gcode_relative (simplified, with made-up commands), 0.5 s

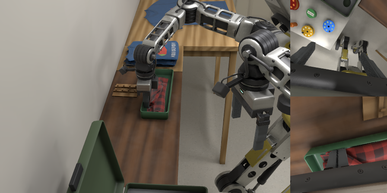R 471 -242 18, 0 -1 -100, -33 -94 0, 2. L 325 254 260, 0 0 -100, 0 -100 0, 110. Camera 668 869 808, -14 -82 -56, -98 20 -4

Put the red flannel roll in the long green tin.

T1 G91 G1 X-11.9 Y10.9 Z29.8 A0.4 B0.2 C0.0 S3.4
